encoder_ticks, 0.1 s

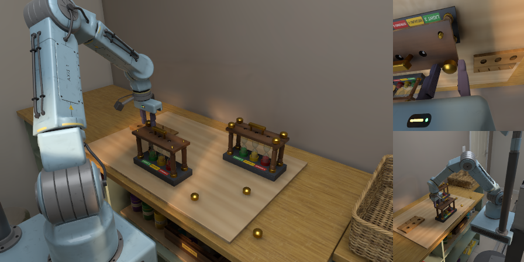R joints -64 36 -43 107 17 56 -13, 473 264 167, 4 0 -100, -4 100 0, 36. Torso joints 571. Base. Camera -135 -514 614, 67 59 -45, 65 -76 -1
1325,2459,1556,3265,2244,2681,1902,36,571,0,0,2048

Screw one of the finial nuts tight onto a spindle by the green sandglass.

1387,2422,1653,3281,2185,2650,1651,36,571,0,0,2048
